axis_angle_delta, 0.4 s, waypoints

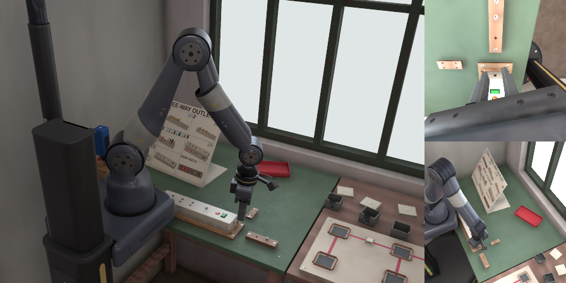R 222 -306 80, -2 5 -100, -95 -30 0, 26. Base. Camera -794 -747 882, 78 43 -45, 49 -87 3

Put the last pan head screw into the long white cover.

position: 0.0 -8.3 -2.1; rotation: 0.13 0.05 0.99 11.3
base: 0.0 0.0 0.0
